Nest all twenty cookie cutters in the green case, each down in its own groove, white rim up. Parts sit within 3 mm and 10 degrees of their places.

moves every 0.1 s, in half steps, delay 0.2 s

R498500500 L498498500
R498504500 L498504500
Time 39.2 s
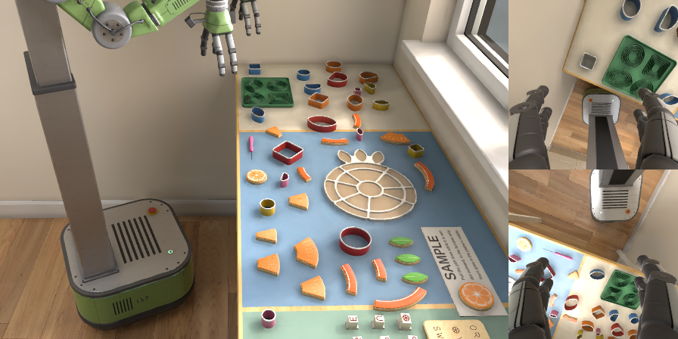C537 R477651577500600500458500591126t518426647i518574647m482574647r482426647e411616549 L495659672500600500542500409126t518574647i518426647m482426647r482574647e421611653

R498514500e502516500 L498516500e500516500
R498530500e500532500 L498530500e500532500
R498544500e500544500 L498544500e500544500
R498554500e500554500 L498552500e500550500
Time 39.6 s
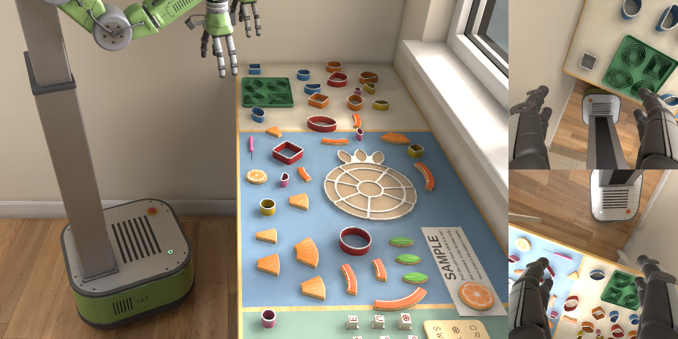C537 R477655577500600500458500591126t518426647i518574647m482574647r482426647e411620549 L495663671500600500542500409126t518574647i518426647m482426647r482574647e421615653

R498552500e500552500 L498550500e500550500
R498546500e500548500 L498546500e500546500
R498540500e500542500 L498540500e500544500
R498540500e500542500 L498540500e500542500
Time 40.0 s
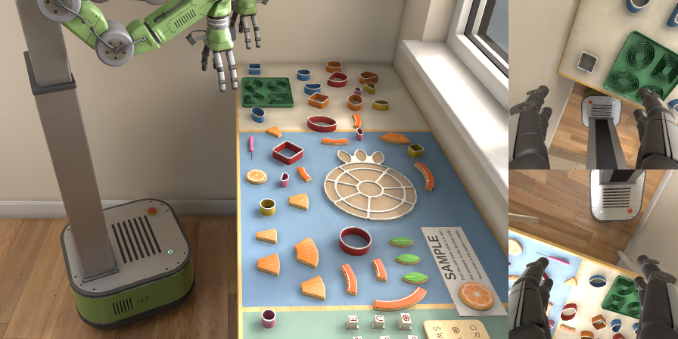C537 R477666577500600500458500591126t518426647i518574647m482574647r482426647e411631549 L495673672500600500542500409126t518574647i518426647m482426647r482574647e421625653

R498542502e500542500 L498540500e500542500
R498540500e500542500 L498540500e500542500
R498534500e502538500 L498536500e500540500
R498524500e502530502 L498526500e502534502
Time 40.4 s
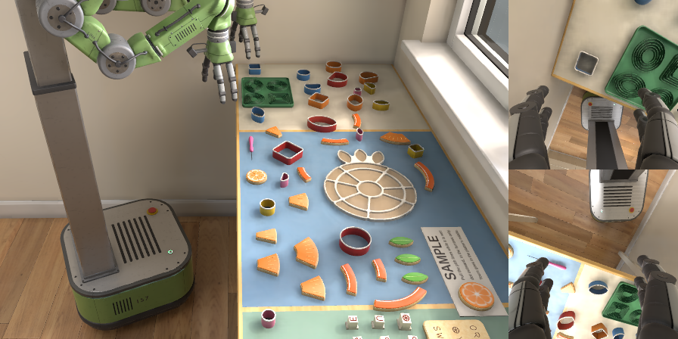C537 R477675577500600500458500591126t518426647i518574647m482574647r482426647e411639549 L495682671500600500542500409126t518574647i518426647m482426647r482574647e421634653

Re502514500
R498502500e502504502 Le502504502
hold
hold
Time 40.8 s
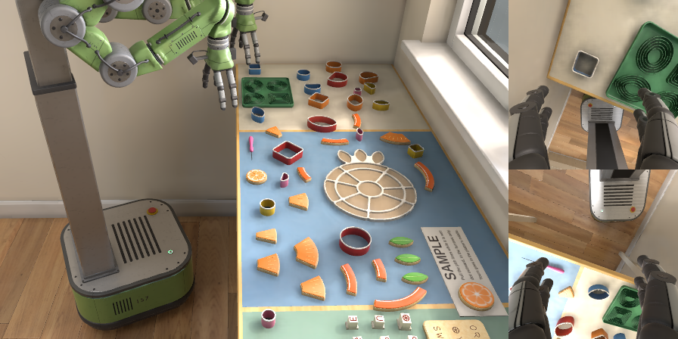C537 R477678577500600500458500591126t518426647i518574647m482574647r482426647e411643549 L495685671500600500542500409126t518574647i518426647m482426647r482574647e421638653

hold
R509508504t500503500i500497500m500497500r500503500 L484504498
R524516510t500509500i500491500m500491500r500509500 L468508495500498500500
R547520519500494500500t500512500i500488500m500488500r500512500 L445508489500496500500
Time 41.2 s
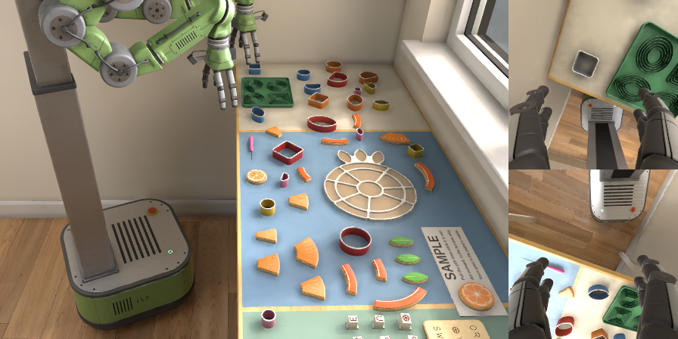C537 R478679577500600500458500591126t518427647i518573647m482573647r482427647e412644550 L494686671500600500542500409126t518574647i518426647m482426647r482574647e420639653

R568520526500488498500t500510500i500489500m500489500r500511500 L423508486500496500500
R590522529500480498500t500507500i500489500m500489500r500511500 L402510482500496500500
R603520524500474498500t500505500i500489500m500489500r500511500e592504536 L384510479500496502500e443514487
R612518495500470498500t500505500i500489500m500489500r500511500e588492526 L370510476500496502500e382522471
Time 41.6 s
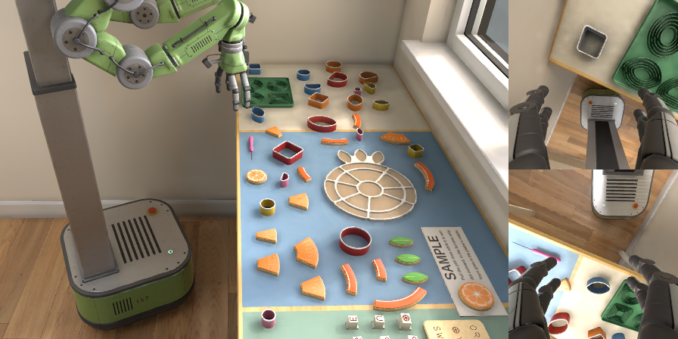C537 R492684582499600500451500587102t518440647i518558647m482558647r482442647e425647555 L479688669501600500544500410126t518574647i518426647m482426647r482574647e406643650

R609520455500470498500t500506500i500489500m500489500r500511500 L360512474500496500500e366520465
R582520412503470497500t500507500i500489500m500489500r500511500 L357510471500496500500e366514465
R554520381503470497500t500508500i500489500m500489500r500511500 L359510472500494502500e373510465
R535518366501470496500t500509500i500489500m500489500r500511500 L367508473
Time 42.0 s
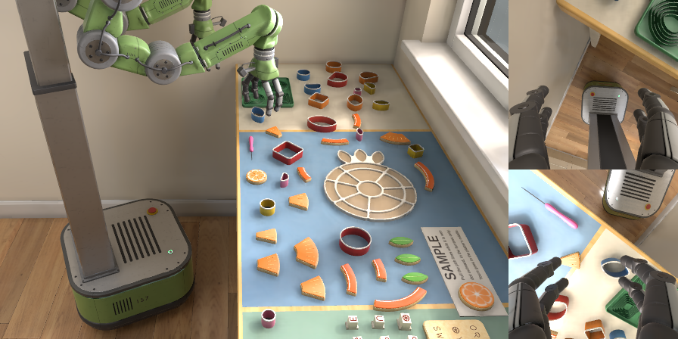C537 R513688575499600500433499574081t518448647i518545647m482545647r482455647e442646558 L451690664502600500547500412126t518574647i518426647m482426647r482574647e379648643

R525518362499470496500t500509500i500488500m500488500r500512500 L374510475499496504500
R521522363498470498500t500509500i500495500m500495500r500505500 L392510479499496504500
R521522363498470498500t500510500i500494500m500494500r500506500e520492466 L409510483499496504500
R520514369498470498500t500512499 L435506489499496504500e448514476
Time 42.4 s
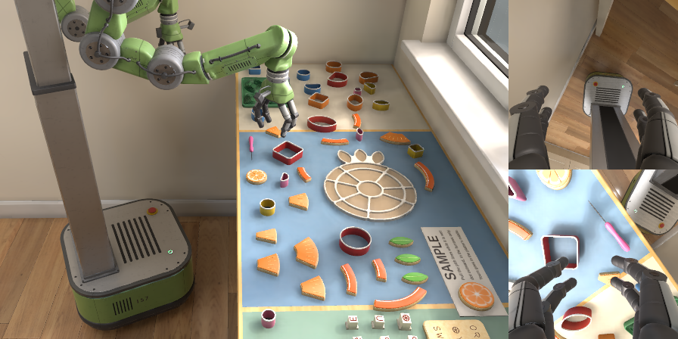C537 R520692547500600501419499558058t518459647i518532647m482532647r482468647e445646551 L426692658502600500550499413126t518574647i518426647m482426647r482574647e354649634

R516508376498470498500t500507499i500486497m500486497r500514497 L457504492e467510484
R512508394498470500500t500502500i500499500m500499500r500501500 L478504497500498502500e485508493
R512510412498470500500t500504500i500496499m500496499r500504499 Le494500499
R508514438498476500500t500502500i500505501m500505501r500495501
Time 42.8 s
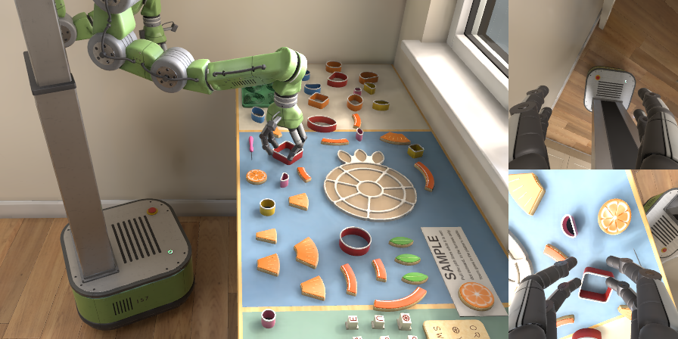C537 R524695522500600501408499539039t518469646i518524646m482524646r482476646e451643543 L416692657501600500552500414126t518574647i518426647m482426647r482574647e346651630

R505514460498482498500
R501512480
R498506491498496500500
hold
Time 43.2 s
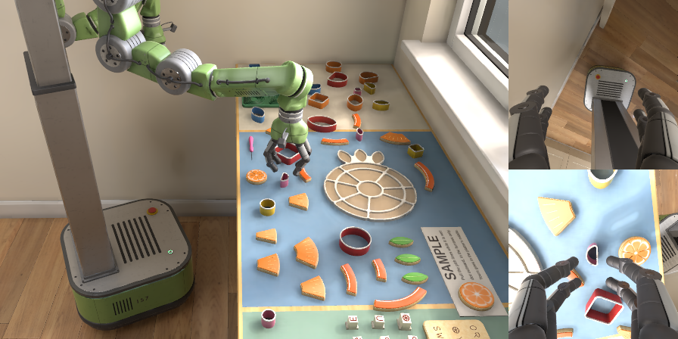C537 R526698512500600501404500526041t518471646i518528647m482528647r482472647e454643539 L416692657500600500552500414126t518574647i518426647m482426647r482574647e346651630

R498498500
L498500500
hold
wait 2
R498498502 L498500502
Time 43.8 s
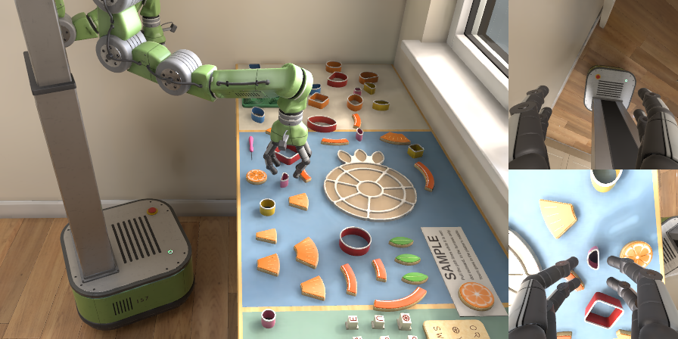C537 R525698512500600500403500526042t518471646i518529647m482529647r482471647e454643539 L416693657500600500552500414126t518574647i518426647m482426647r482574647e346651631

hold
R498498502 L498500502
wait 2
R499514504t500505500i500494500m500494500r500506500
R499528506498502498500t500511500i500489500m500489500r500512500
R499524506t500512500i500488500m500488500r500512500
R499512504t500503500i500498499m500498499r500502499
Rt500502500i500496499m500496499r500504499
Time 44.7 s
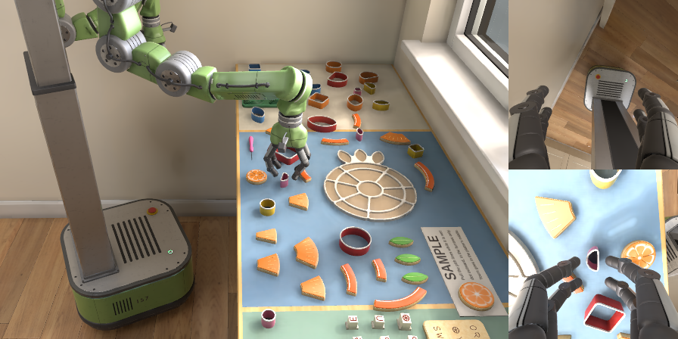C537 R525702512500600500404500527027t518479646i518522647m482522647r482479647e453645540 L416693657500600500552500414126t518574647i518426647m482426647r482574647e346651630

R498500500t500502500i500497500m500497500r500503500
Rt500505500
Rt500501500i500499500m500499500r500501500
Rt500501499i500498499m500499499r500501499
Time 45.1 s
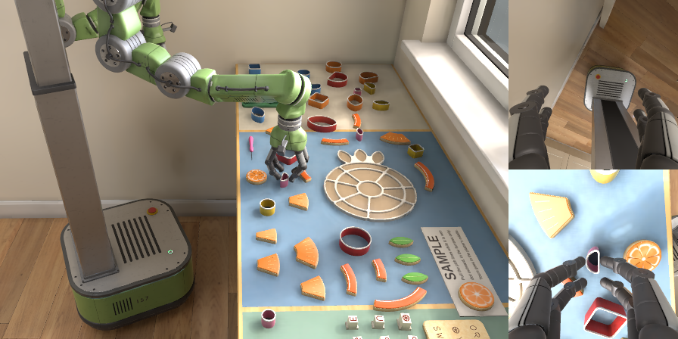C537 R526703512501600500404501527018t518483647i518517646m482517646r482484646e453646540 L416693657500600500552500414126t518574647i518426647m482426647r482574647e346651630

Rt500502499i500496499m500497499r500503499
R498496502t500503499
R498488502
R498474502
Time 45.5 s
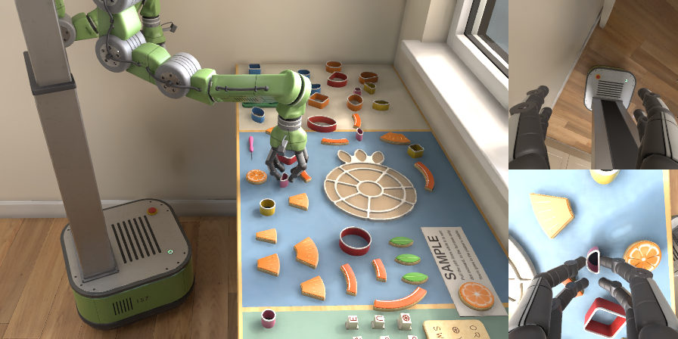C537 R526703512501600500404501527017t518484646i518516646m482514646r482486646e453646540 L416693657500600500552500414126t518574647i518426647m482426647r482574647e346651630

R497464503
R497462514500498500500
R494466527500496502500
R490474553500494502500
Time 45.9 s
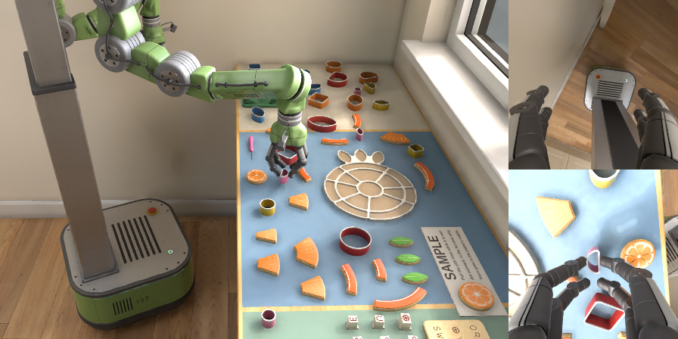C537 R525698513501600500404501527017t518484646i518516647m482513645r482487646e453643541 L416693657500600500552500414126t518574647i518426647m482426647r482574647e346651630

R485484575500494500500
R480490596502494500500
R478494612502492500500
R475496626500492500500
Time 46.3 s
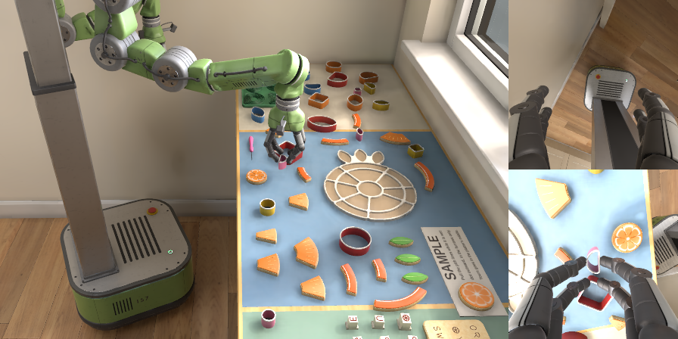C537 R523693525501600499403501523017t518484646i518516647m482513645r482487646e448643546 L416693657500600500552500414126t518574647i518426647m482426647r482574647e346651630

R473500633500492500500
R473500637502492500500
R475500638502492500500
R475500638502494500500
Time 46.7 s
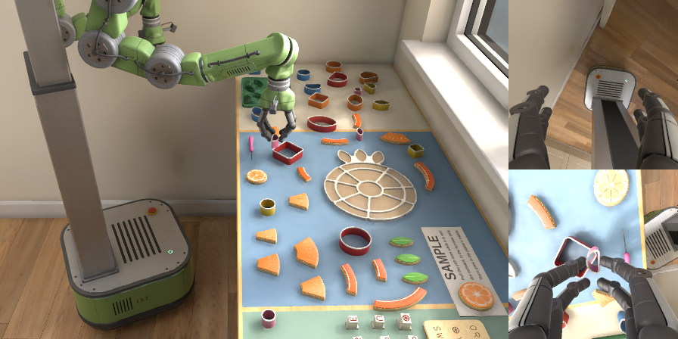C537 R518693551501600499401501517017t518484646i518516647m482513645r482487646e442645554 L416693657500600500552500414126t518574647i518426647m482426647r482574647e346651631

R475500638502494500500
R475500638502492500500
R475498636502492500500
R476500632504492501500
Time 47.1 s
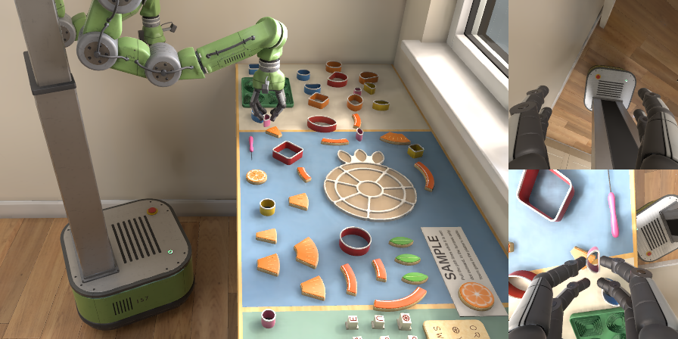C537 R513693580501600499401501512017t518484646i518516647m482513645r482487646e441647560 L416693657500600500552500414126t518574647i518426647m482426647r482574647e346651630

R478500622504492501500
R479498610502492500500
R482498598502494500500
R485498583502494500500
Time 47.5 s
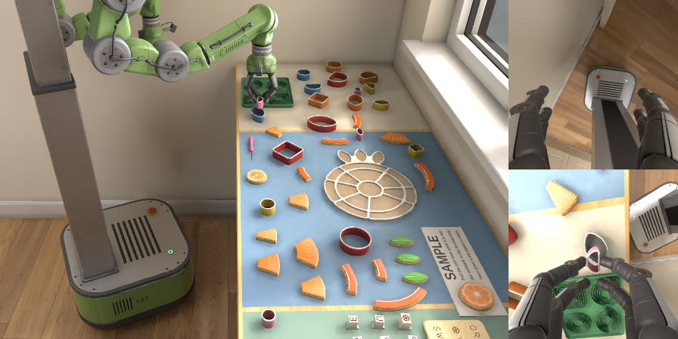C537 R508693607501600499400501506017t518484646i518516647m482513645r482487646e444647569 L416693657500600500552500414126t518574647i518426647m482426647r482574647e346651630

R487498567502492500500e511490531
R491498549502492500500
R492500535502492500500
R495502521502494498500
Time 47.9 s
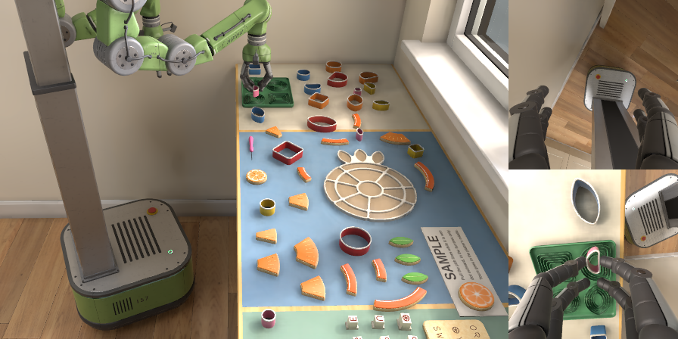C537 R505693623500600499400500501017t518484646i518516647m482513645r482487646e447645576 L416693657500600500552500414126t518574647i518426647m482426647r482574647e346651630

R497504514502496498500
R499504506
R498504502
hold
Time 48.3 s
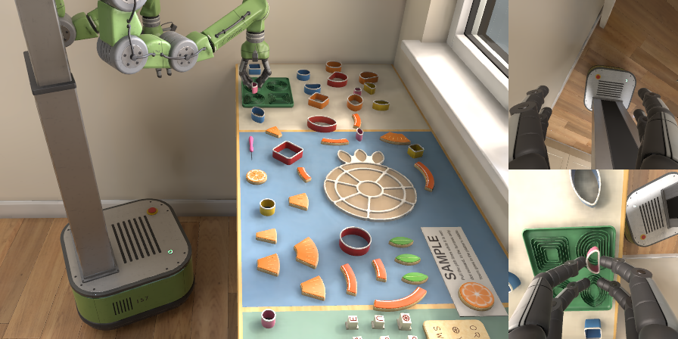C537 R504693628500600500400500497017t518484646i518516647m482513645r482487646e447646578 L416693657500600500552500414126t518574647i518426647m482426647r482574647e346651630

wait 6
R498498498
hold
hold
R500500498
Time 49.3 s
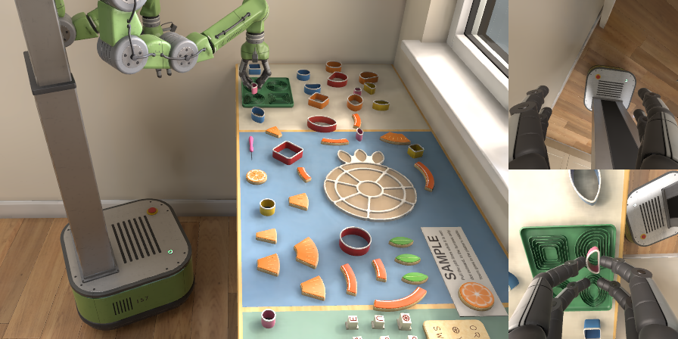C537 R504694628500600500400500497017t518484646i518516647m482513645r482487646e447646578 L416693657500600500552500414126t518574647i518426647m482426647r482574647e346651630

hold
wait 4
R498506498
R499516496500500502500
R501522496
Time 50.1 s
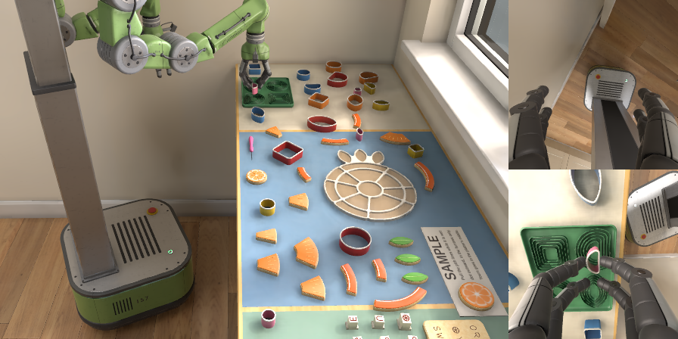C537 R504694628501600500400501497017t518484646i518516647m482513645r482487646e447646578 L416693657500600500552500414126t518574647i518426647m482426647r482574647e346651630

R500524498
R498520500
R498514500
R498508500
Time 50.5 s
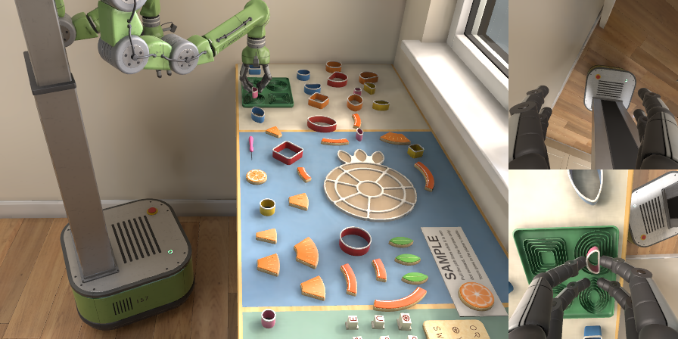C537 R504699628499600500400499497017t518484646i518516647m482513645r482487646e447648577 L416693657500600500552500414126t518574647i518426647m482426647r482574647e346651630

R498506500
hold
hold
hold
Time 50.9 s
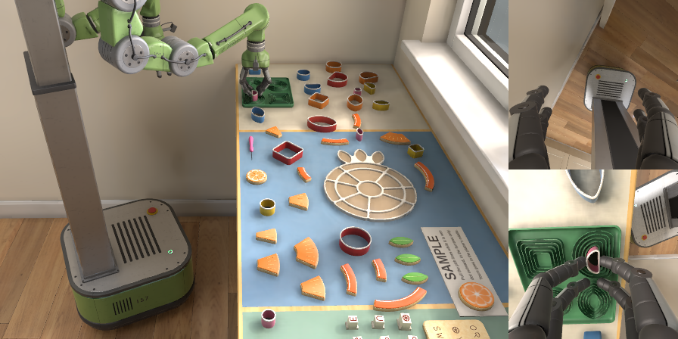C537 R504701628500600500400500497017t518484646i518516647m482513645r482487646e447649577 L416693657500600500552500414126t518574647i518426647m482426647r482574647e346651630

R498500498t500501500i500498499
R498502498t500499500i500499500
Ri500501500m500501500r500499500
Rt500498500i500502500m500502500r500498500
Rt500498500i500503500m500503500r500497500
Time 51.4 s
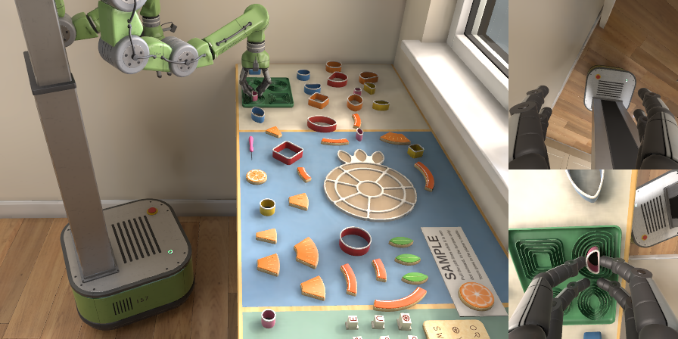C537 R504702628500600500400500497018t518483647i518517647m482513645r482487646e447649577 L416693657500600500552500414126t518574647i518426647m482426647r482574647e346651630

R500494500t500497500i500504500m500504500r500496500
R498480500t500493500i500508500m500510501r500490501
R498468498r500490501
R498462498m500507501
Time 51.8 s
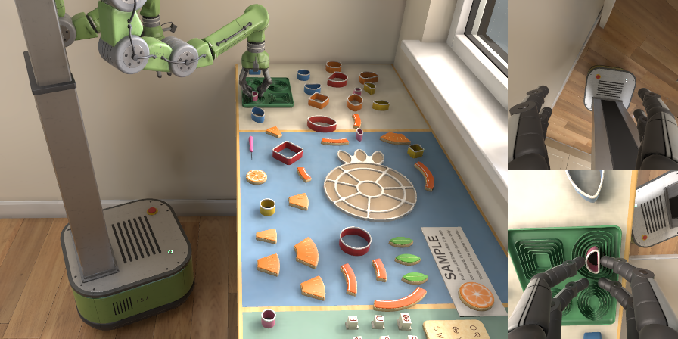C537 R504701628500600500400500497024t518480647i518520647m482517646r482484646e447649577 L416693657500600500552500414126t518574647i518426647m482426647r482574647e346651630

R498464498m500504500
R498474500m500502500r500498500
R498486500
hold
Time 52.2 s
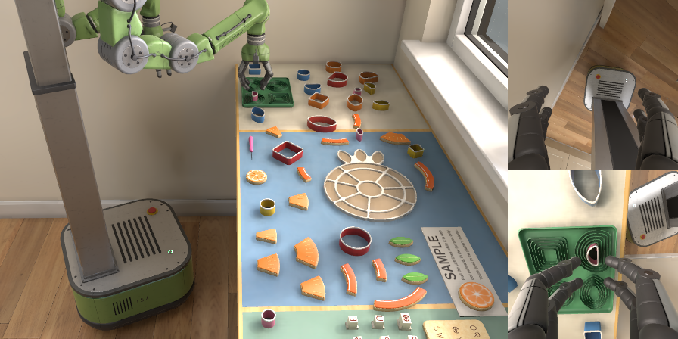C537 R504693628500600500400500497035t518475647i518526647m482525646r482475646e448646578 L416693657500600500552500414126t518574647i518426647m482426647r482574647e346651630

hold
hold
B503498502
B511494507
